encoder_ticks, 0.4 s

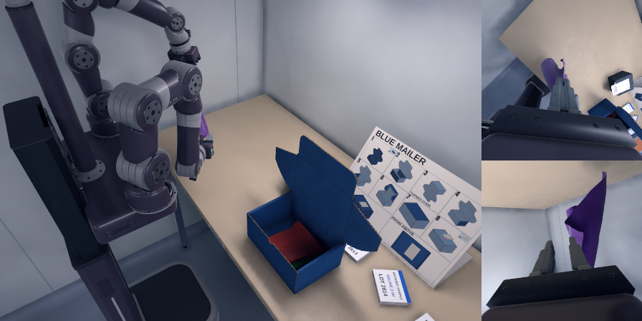R joints -28 8 75 111 -21 -87 -8, 336 52 195, 61 74 -26, -78 63 -5, 30. L joints -1 -7 11 119 -2 47 -137, 370 188 355, 17 2 -99, 64 -77 9, 2. Torso joints 808. Base. Camera -64 -870 951, 38 65 -66, 85 -53 -3
1727,2136,2896,3308,1803,1059,1962,30,2034,1968,2175,3402,2026,2587,484,2,808,0,0,2048

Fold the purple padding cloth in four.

1727,2142,2900,3301,1803,1056,1961,30,2036,1967,2176,3411,2016,2579,543,0,811,0,0,2048
